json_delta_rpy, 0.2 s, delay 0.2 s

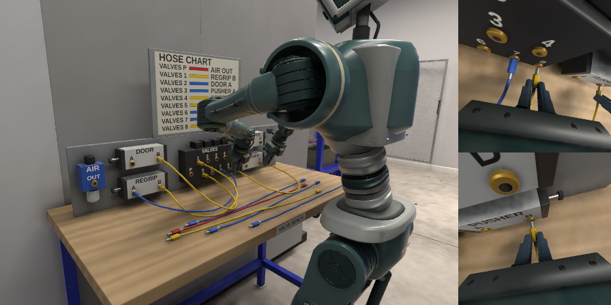R 572 -322 63, 50 1 -87, 0 -100 -1, 13. L 568 -106 69, 49 -23 -84, 0 -96 26, 13. Base. Camera -284 721 397, 72 -66 -21, -68 -73 1

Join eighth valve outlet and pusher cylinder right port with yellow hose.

{"right": {"position": {"x": 3.2, "y": 0.0, "z": 0.0}, "grip": 0.00}, "left": {"position": {"x": 3.5, "y": 0.1, "z": -0.1}, "grip": 0.00}}
